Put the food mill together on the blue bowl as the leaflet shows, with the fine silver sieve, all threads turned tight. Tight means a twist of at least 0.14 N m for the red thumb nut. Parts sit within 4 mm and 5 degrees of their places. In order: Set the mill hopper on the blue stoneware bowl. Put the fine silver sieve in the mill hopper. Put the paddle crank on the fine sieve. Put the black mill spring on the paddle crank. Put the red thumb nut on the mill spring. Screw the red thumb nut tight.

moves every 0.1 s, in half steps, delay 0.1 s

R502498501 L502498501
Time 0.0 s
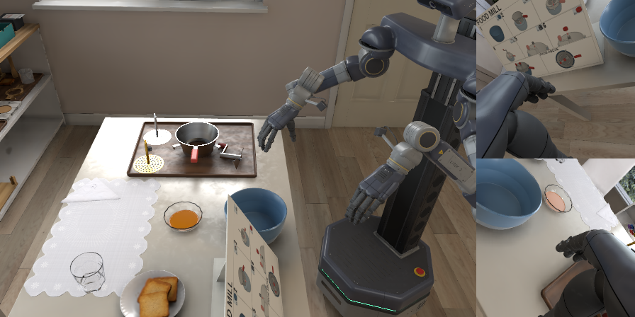C537 R540700537500600500413500451096t515488623i521606624m504606625r487607622l472604602e567691616 L591691450500600500587500549096t515512623i521394624m504394625r487393622l472396602e674685442

L505500496500504503500
L512500491501510506500
L519498482503516510500
L524498475503522512500
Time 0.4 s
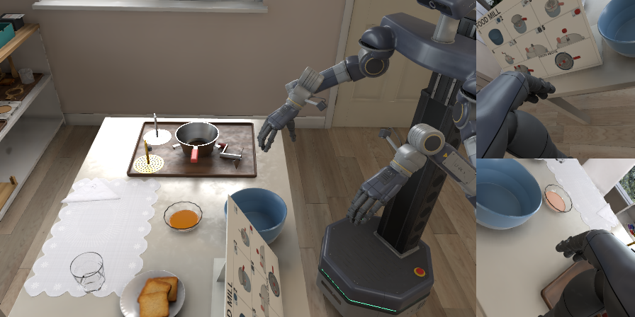C537 R540700537500600500413500451096t515488623i521606624m504606625r487607622l472604602e567691616 L592691448497600501590502544096t515512623i521394624m504394625r487393622l472396602e677687443

L528498469504526515500
R502500501 L534500465505530516500
L535500464505532516500
L533500462505532516500
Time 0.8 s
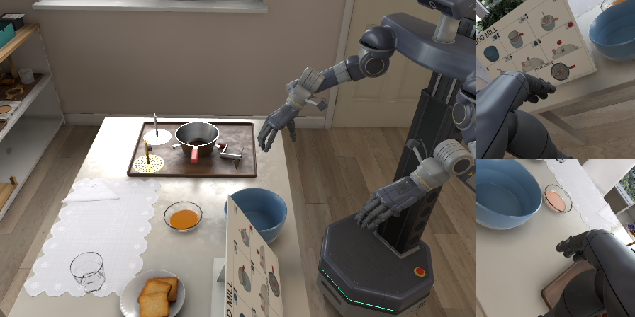C537 R540700537500600500413500451096t515488623i521606624m504606625r487607622l472604602e567691616 L598691441486599506596512525096t515512623i521394624m504394625r487393622l472396602e687694448

L533500462504532518500
L533500462504532518500
L532500464505532516500
L532500464504532515500
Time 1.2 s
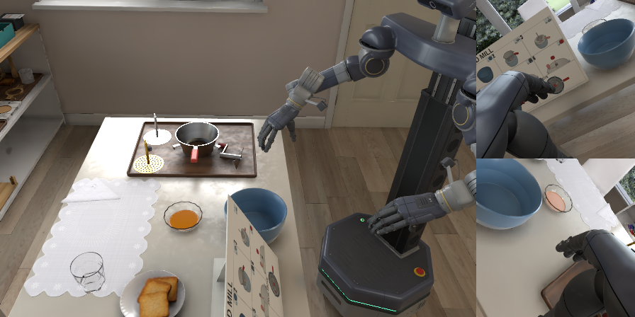C537 R540700537500600500413500451096t515488623i521606624m504606625r487607622l472604602e567691616 L604691433476596515597525502096t515512623i521394624m504394625r487393622l472396602e693698452

L533498462502532517500e506490492
L533498462504532518500e501484488
L532500464505530516500e494482485
L527502468504528515500
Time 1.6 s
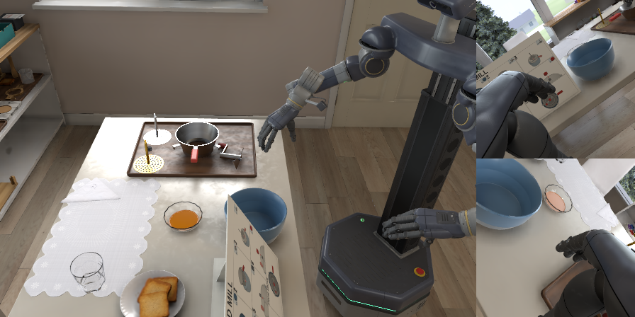C537 R540700537500600500413500451096t515488623i521606624m504606625r487607622l472604602e567691616 L611691425468591525590537480096t515512623i521394624m504394625r487393622l472396602e694696451

L523500472503526512500
L520498477503520510500
L516498485501516508500
L513498490501510506500
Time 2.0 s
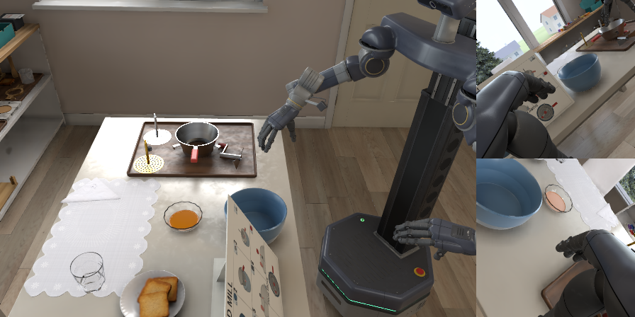C537 R540700537500600500413500451096t515488623i521606624m504606625r487607622l472604602e567691616 L616692419464587533582546465096t515512623i521394624m504394625r487393622l472396602e692692447

L506500495500506503500
hold
L500498503
hold
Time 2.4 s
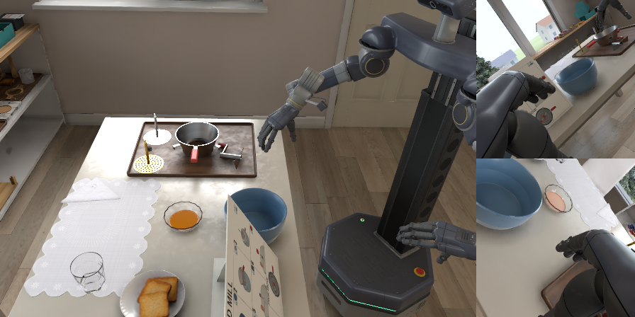C537 R540700537500600500413500451096t515488623i521606624m504606625r487607622l472604602e567691616 L617692417464586535579548462096t515512623i521394624m504394625r487393622l472396602e691690446

hold
hold
hold
L502498504
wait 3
B503500499
B510500496
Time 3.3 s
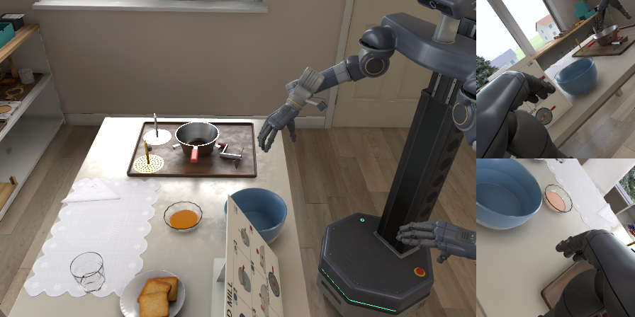C537 R540700537500600500413500451096t515488623i521606624m504606625r487607622l472604602e567691616 L617692418464586535579548462096t515512623i521394624m504394625r487393622l472396602e691690446

B520501491
B530501487
B538501483
L497500500 B545501481
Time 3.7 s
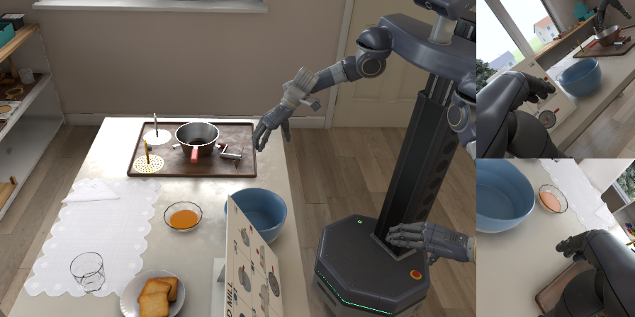C537 R534700536500600500411500454096t515488623i521606624m504606625r487607622l472604602e561691614 L607691415464586536578548460096t515512623i521394624m504394625r487393622l472396602e681690441

B550501478
B553501477
B555501476
B555501476
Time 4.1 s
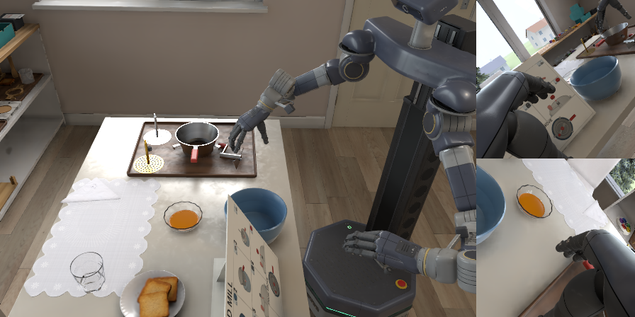C537 R513700534500600500409500459096t515488623i521606624m504606625r487607622l472604602e546691611 L578692409467586538575548455096t515512623i521394624m504394625r487393622l472396602e654690430

B553501477
B549501479
B543501481
B536501484
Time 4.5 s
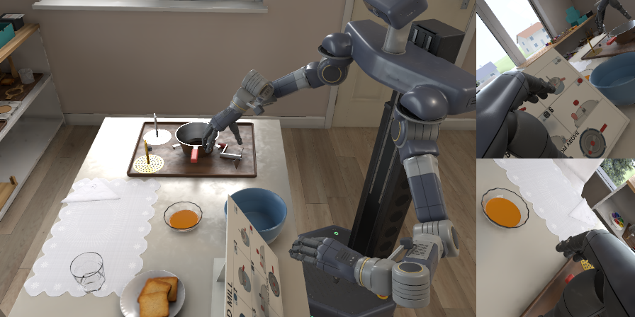C537 R490700534500600500406500466096t515488623i521606624m504606625r487607622l472604602e529691608 L547692404470586540572548450096t515512623i521394624m504394625r487393622l472396602e624690421

B528501487
B518500492
B508500496
hold
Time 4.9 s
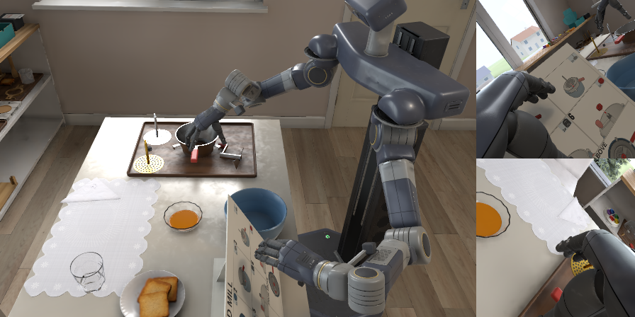C537 R478700535500600500405500470096t515488623i521606624m504606625r487607622l472604602e520691608 L529692403472587542570548447096t515512623i521394624m504394625r487393622l472396602e608691416

hold
hold
hold
hold
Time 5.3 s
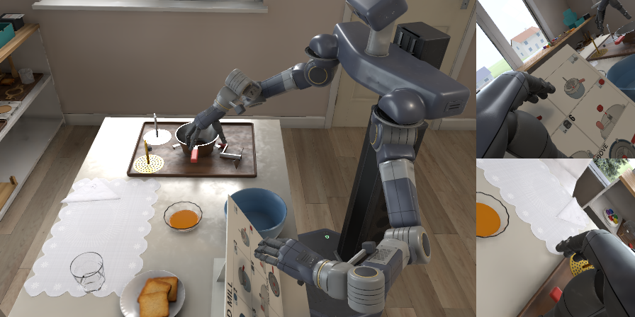C537 R479700535500600500405500470096t515488623i521606624m504606625r487607622l472604602e520691608 L530691403471586541570548447096t515512623i521394624m504394625r487393622l472396602e607691416

hold
hold
hold
hold
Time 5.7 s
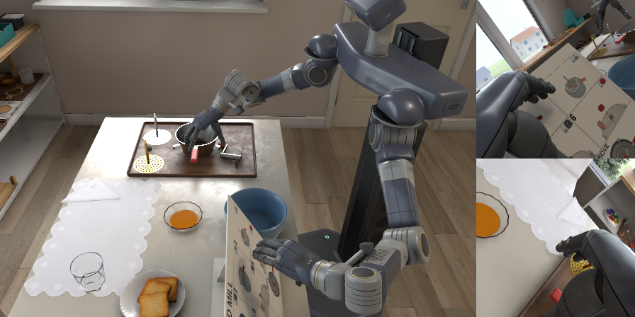C537 R478700535500600500405500470096t515488623i521606624m504606625r487607622l472604602e520691607 L529691403472586542570548447096t515512623i521394624m504394625r487393622l472396602e607690416

Rt507501501i500498501m500497500r500498500l500498501
Rt517508501i501499500m500485501r500490502l500490505
Rt518519502i501486503r499485503l496488506
Rt515532502i502485503m498489502r496485502l497487505
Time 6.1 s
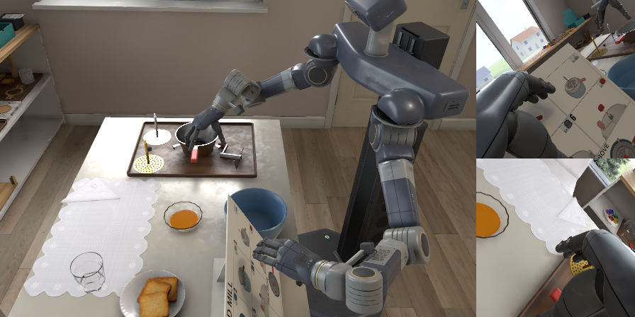C537 R478700535500600500405500470096t522490624i521604625m504602626r487604622l472601604e520691607 L529691403472586542570548447096t515512623i521394624m504394625r487393622l472396602e607690416

Rt510533499i502485503m499486499r496485501l497487504
Rt507535494i501485501m499486498r498485500l498487503
Rt505534490i500485500m500486498r501486499l499487502
Rt502532486i499485500m501489499r502486498l500487501
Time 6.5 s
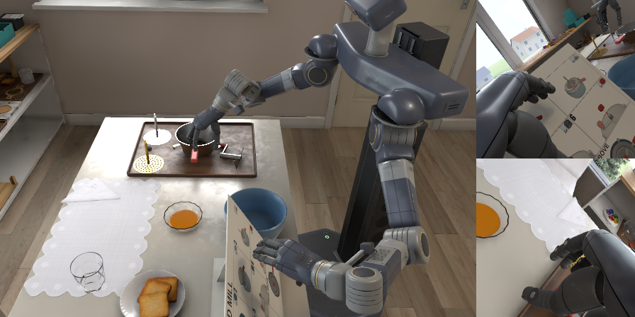C537 R478700535500600500405500470042t539527624i524586628m503583626r484584624l468584610e520691607 L529691403472586542570548447096t515512623i521394624m504394625r487393622l472396602e607690416

Rt500530483i499486499m501490500r502486498l501487501
Rt498527480i499486498m501490499r502487497l502488500
Rt496523477i499486497m500490498r502487496l504488499
Rt496517481i499486496m500490498r502487495l505489498
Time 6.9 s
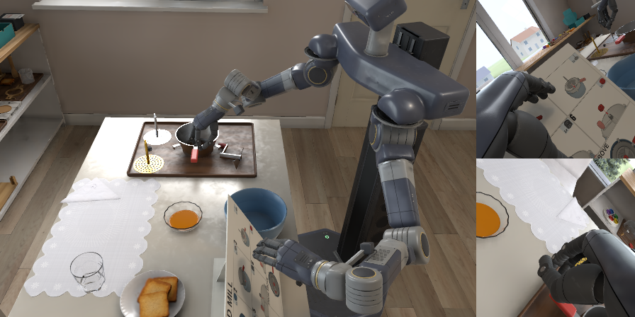C537 R478700535500600500405500470000t540566606i522567627m504569625r486566622l468568612e520691607 L529691403472586542570548447096t515512623i521394624m504394625r487393622l472396602e607690416

Rt497510488i499487495m500490498r501489496l504491498
Ri499487495m501491498r501490497l503493498
Rt499504497i499490496m501490497r501491497l502495498
R502498504t499504498i499492497m501490496r501494498
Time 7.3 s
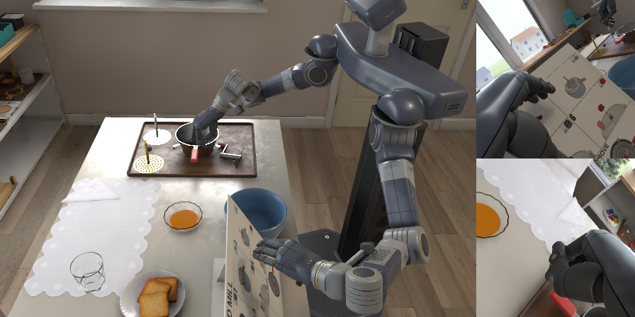C537 R478700535500600500405500470000t537579592i521553622m504557622r488552617l473556609e520691607 L529691403472586542570548447096t515512623i521394624m504394625r487393622l472396602e607690416

Rt499504499m500492497l501498498
Rt498503499l501498498
Rt498503499l501498498
Rl501497498
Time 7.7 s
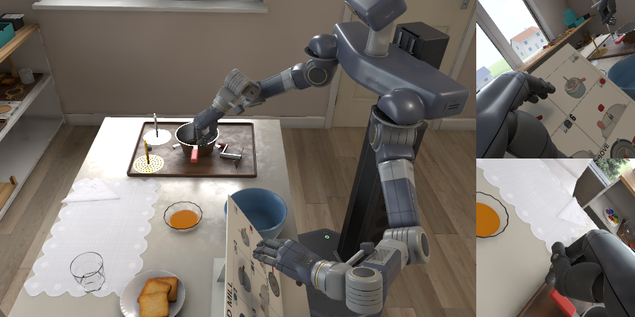C537 R478700536500600500405500470000t537579594i520549621m504547618r489546615l475552607e520691608 L529691403472586542570548447096t515512623i521394624m504394625r487393622l472396602e607690416

R499504504500500503500t498503498
R490514510501502508500
R481524516502504517500l501499499
R473532522503504522500
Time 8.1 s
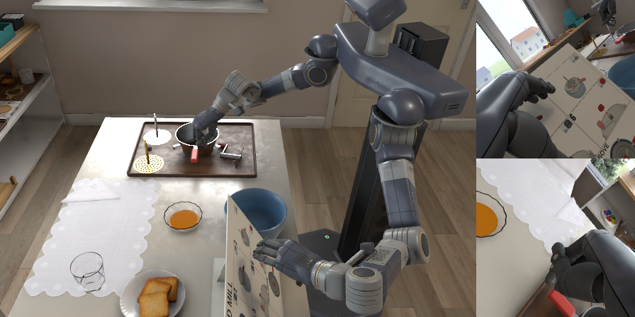C537 R477701536497600501404498471000t536580595i520549621m504546618r489546615l476549605e521692608 L529691403472586542570548447096t515512623i521394624m504394625r487393622l472396602e607690416

R467538528504506528500
R461544528504508531500
R460548530503508532500e553534522
R459548532505506534500
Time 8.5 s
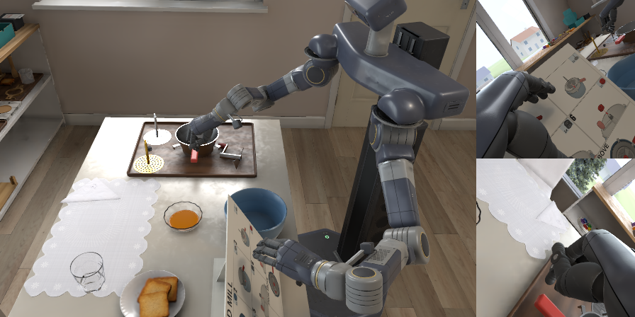C537 R468710542478597504405480475000t536580595i520549621m504546618r489546615l477548604e530699613 L529691403472586542570548447096t515512623i521394624m504394625r487393622l472396602e607690416

R462546531505506534500
R463544530504506531500
R468538526504506525500
R474532521503504522500
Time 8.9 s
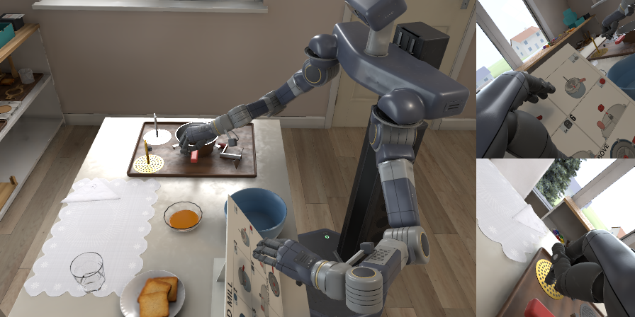C537 R458720548455589509412458478000t536580595i520549621m504546618r489546615l477548604e542707616 L529691403472586542570548447096t515512623i521394624m504394625r487393622l472396602e607690416

R480524517501504518500
R485516514500504513500
R492510507501502508500
hold
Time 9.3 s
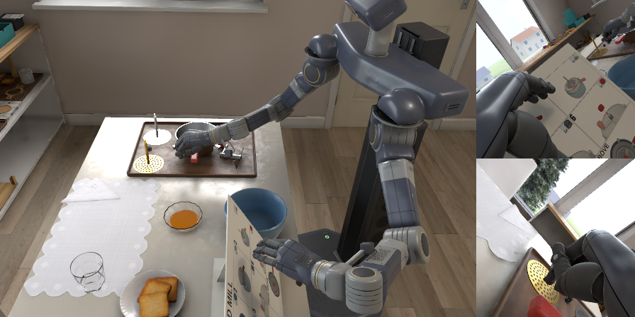C537 R453726552444582512418447480000t536580595i520549621m504546618r489546615l477548604e549711615 L529691403472586542570548447096t515512623i521394624m504394625r487393622l472396602e607690416

R500500503500500500500
hold
hold
R502510501e499498502
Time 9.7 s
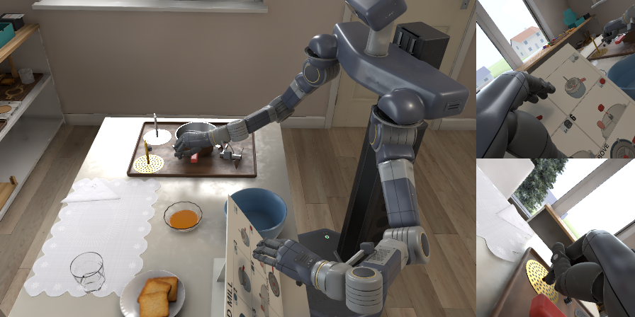C537 R452726552443581513418446480000t536580595i520549621m504546618r489546615l477548604e549711614 L529691403472586542570548447096t515512623i521394624m504394625r487393622l472396602e607690416

R503526502e506502499
R503542502
R504548501
R506548502t497503499
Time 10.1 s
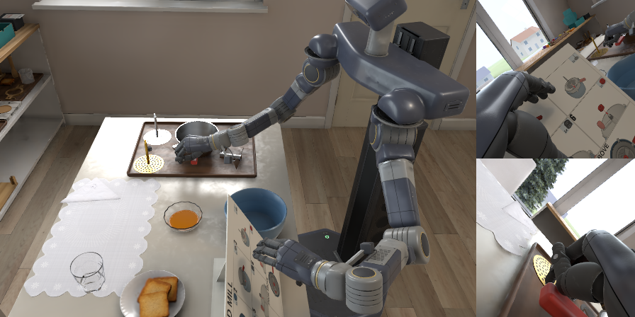C537 R453733552443581513418446480000t536580595i520549621m504546618r489546615l477548604e551712614 L529691403472586542570548447096t515512623i521394624m504394625r487393622l472396602e607690416

R508540503t497504500
R508528503t497505500
R506518505t497505499
R505510504t496504499
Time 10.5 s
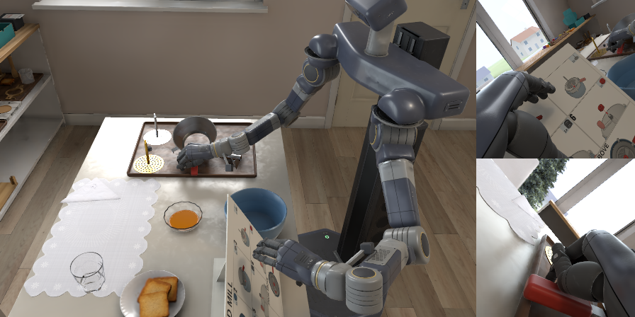C537 R454740552443581513418446480000t536581597i520550621m504546618r489546615l477548604e555715612 L529691403472586542570548447096t515512623i521394624m504394625r487393622l472396602e607690416

Rt496502498
R499506504
hold
R498504506
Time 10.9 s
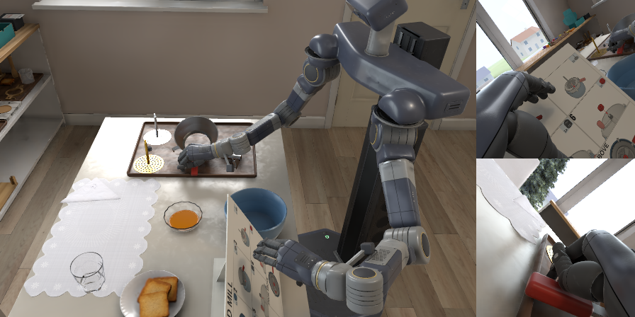C537 R455741552443582512418446480000t535582597i520551622m504546618r489546615l477548604e556715612 L529691403472586542570548447096t515512623i521394624m504394625r487393622l472396602e607690416

R495498506
R490490507
R490478507502498501500e482490511
R495468504e480488513
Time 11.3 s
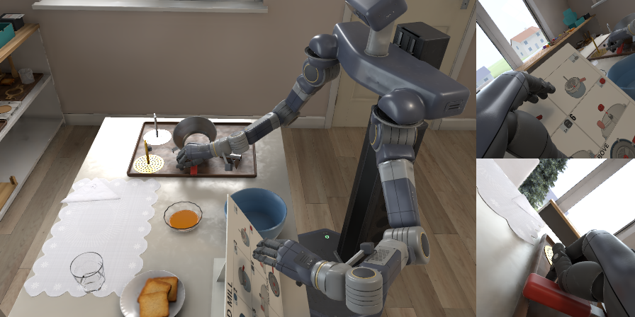C537 R453739552444582513418447480000t535581597i520551622m504546618r489546615l477548604e555714612 L529692403472586542570548447096t515512623i521394624m504394625r487393622l472396602e607690416

R497464500e484490508
R500464500e486490505
R500466500t496502498e486490505
R500470500e488492503
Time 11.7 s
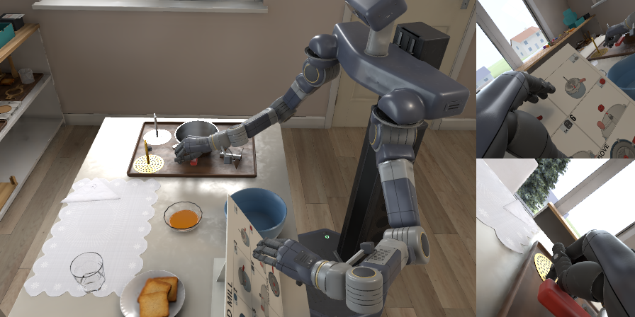C537 R453732552443581513418446479000t535581597i520551622m504546618r489546615l477548604e551712614 L529691403472586541570548447096t515512623i521394624m504394625r487393622l472396602e607690416

R500476503e489494504
R500480503e490496503
Rt497502498e494498501
hold
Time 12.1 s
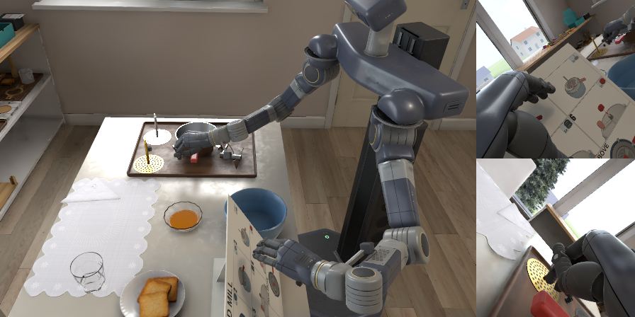C537 R452727552443581513418446479000t535581597i520550621m504546618r489546615l477548604e549711615 L529691403472586542570548447096t515512623i521394624m504394625r487393622l472396602e607691416

hold
Rt494503497
Rt497502496
Rt498502496
Rt499502496
hold
Rt499503497
hold
Rt499503497
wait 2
Ri501510503
Ri500510503
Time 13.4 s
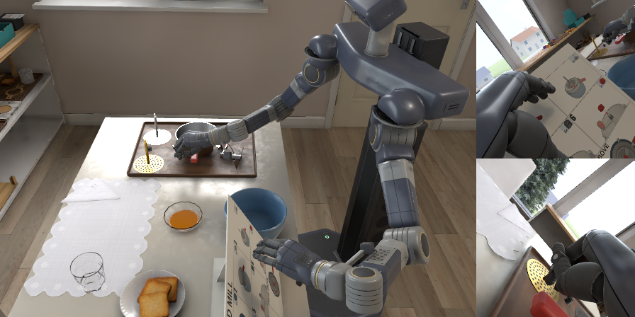C537 R452727552443581513418446479000t536580596i520548621m504546618r489546615l477548604e549711615 L529691403472586542570548447096t515512623i521394624m504394625r487393622l472396602e607691416

Ri500513505
Ri500514504
Ri500514503
Ri500511502
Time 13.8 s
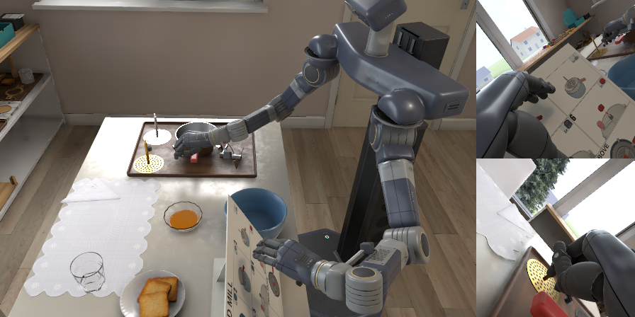C537 R452727552443581513418446479000t536582594i520563626m504546618r489546615l477548604e549711615 L529691403472586542570548447096t515512623i521394624m504394625r487393622l472396602e607691416

Ri501511501
Ri501510501
Ri501509500
Ri501509500
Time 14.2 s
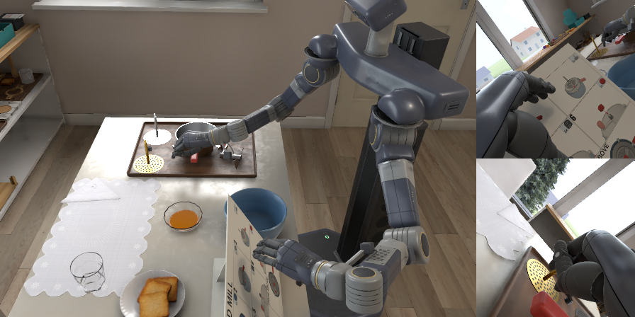C537 R452727552443581513418446479000t535583593i520575628m504546618r489546615l477548604e549711615 L529691403472586542570548447096t515512623i521394624m504394625r487393622l472396602e607691416

Ri501508499
Rt502499498i501509499
Rt510489508i501509499l502501500
Rt521480515i501510499
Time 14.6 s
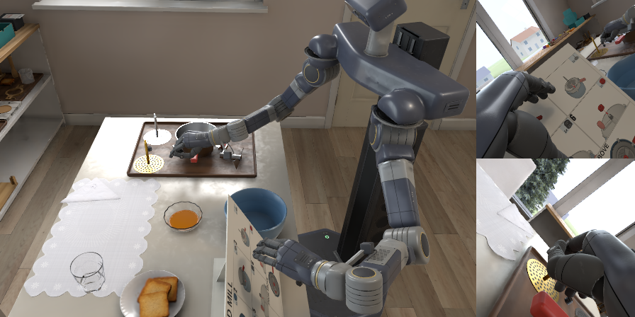C537 R452727552443581513418446479000t537582592i521585627m504546618r489546615l475548604e549711615 L529691403472586542570548447096t515512623i521394624m504394625r487393622l472396602e607691416

Rt527481510i500507499
Rt528486500
Rt522495491
Rt517500488
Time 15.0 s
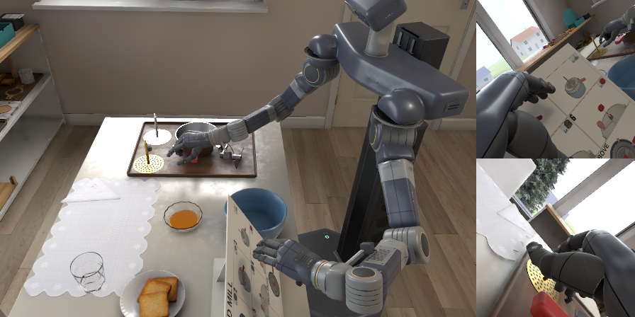C537 R452727552443581513418446479000t568564602i521593626m504546618r489546615l476550605e549711615 L529691403472586542570548447096t515512623i521394624m504394625r487393622l472396602e607691416

Rt504499497
hold
Rt501500499
Rt505502494
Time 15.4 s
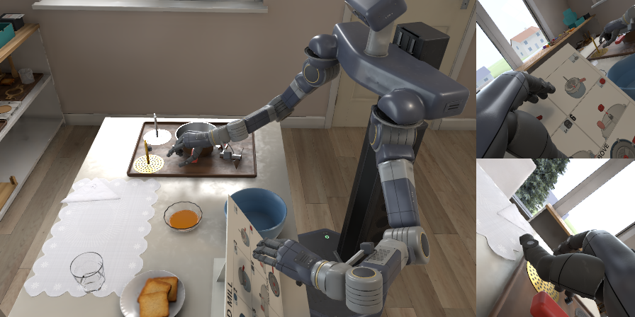C537 R452727552443581513418446479000t575563597i521594626m504546618r489546615l474550605e549711615 L529691403472586542570548447096t515512623i521394624m504394625r487393622l472396602e607691416

Rt507504491
Rt507504490
Rt506505489
Rt491513492i500494500
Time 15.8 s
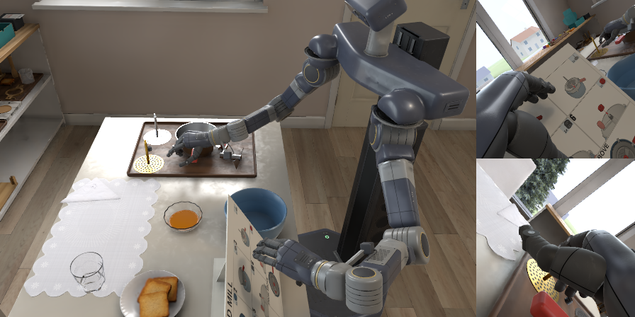C537 R452727552443581513418446479000t584567586i521594626m504546618r489546615l474550605e549711615 L529691403472586542570548447096t515512623i521394624m504394625r487393622l472396602e607691416

Rt476521489i500486501
Rt475519490i503492502
Rt479512491i502486500
Rt489505494i501486499
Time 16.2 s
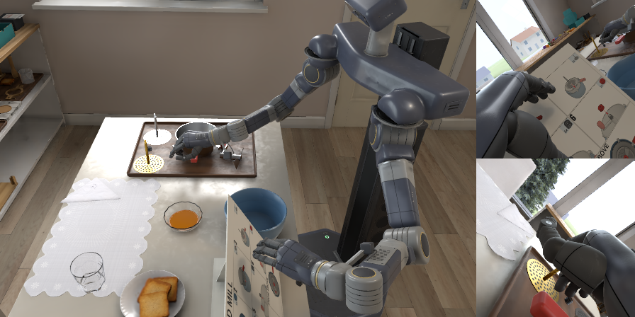C537 R452727552443581513418446479000t563588573i522583627m504546618r489546615l474550605e549711615 L529691403472586542570548447096t515512623i521394624m504394625r487393622l472396602e607691416

Ri500486499
Ri499487498
Rt499500499i499488498
Ri499488497
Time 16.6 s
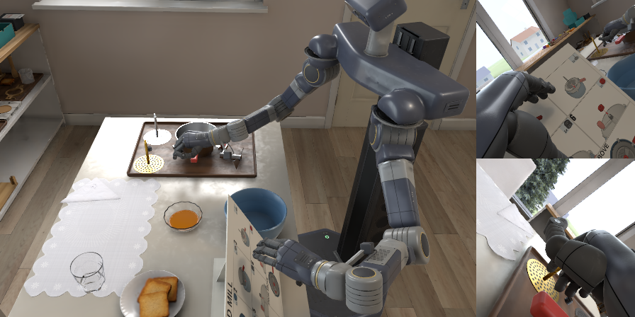C537 R452727552443581513418446479000t555591569i522565625m504546618r489546615l474550605e549711615 L529691403472586542570548447096t515512623i521394624m504394625r487393622l472396602e607691416

Rt500500499i499489497
Ri499490497
Ri499490497
Ri499492497
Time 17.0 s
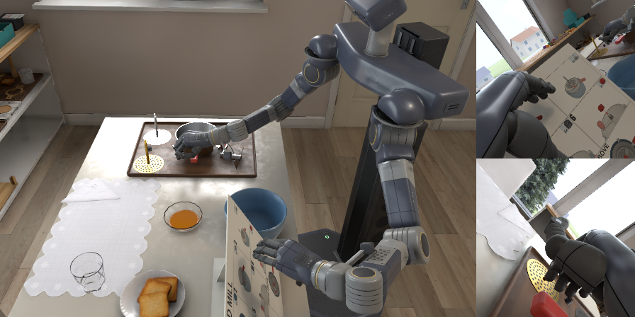C537 R452727552443581513418446479000t555591568i521552622m504546618r489546615l474550605e549711615 L529691403472586542570548447096t515512623i521394624m504394625r487393622l472396602e607691416

R502500501
R502510501i500498499
R503524502499500502500
R504538501499502502500
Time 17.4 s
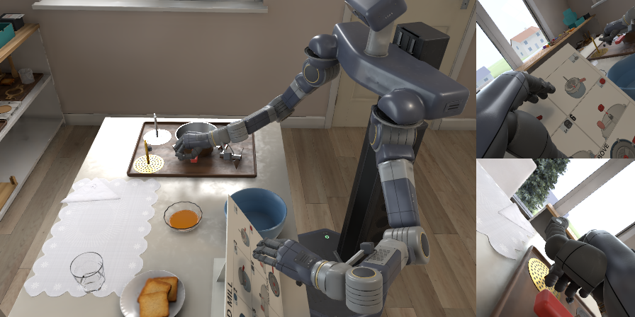C537 R452729552443581513418446479000t555591568i520545619m504546618r489546615l474550605e550711615 L529691403472586542570548447096t515512623i521394624m504394625r487393622l472396602e607691416

R504546501e516512489
R507544500
R509536502
R509526502
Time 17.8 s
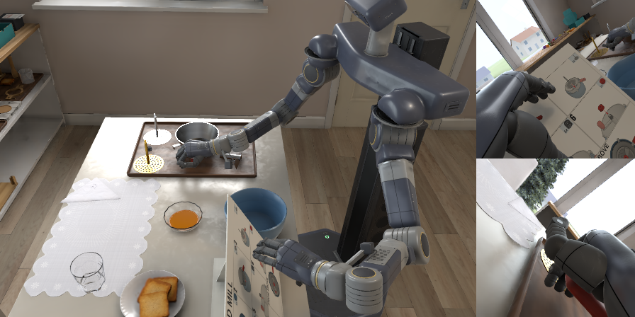C537 R453738552443581513418446480000t555591568i521545619m504546618r489546615l474550605e554714613 L529691403472586542570548447096t515512623i521394624m504394625r487393622l472396602e607691416

R508516503
R506508502t499499502
Rt500500501
hold
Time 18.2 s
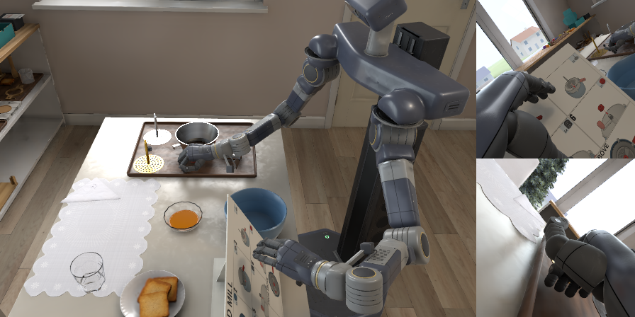C537 R455741552443581513418446480000t555590569i521545619m504546618r489546615l474550605e556715612 L529691403472586542570548447096t515512623i521394624m504394625r487393622l472396602e607691416

Rt500501499
Ri500495496m501494494r501494494l506494496
Ri499493495m501489491r501489492l506491495
Ri499492494m501490491r501490492l506491495
Ri499494495m500491491r500491491l507492494
Ri500496496m500491490r502491491l507492494
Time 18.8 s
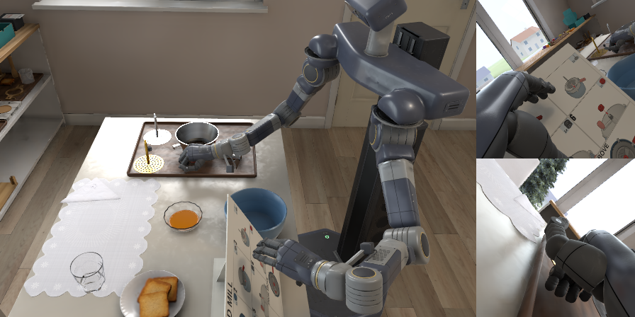C537 R455741552443581513418446480000t555591568i520539615m505537610r490536607l474544602e556715612 L529691403472586542570548447096t515512623i521394624m504394625r487393622l472396602e607691416

Ri499497496m500492490r501492490l507492494
Ri500498497m500494491r502493490l508493493
Ri500498496m500497493r501494491l509495492
Ri500498496m500498494r501496492l509497494
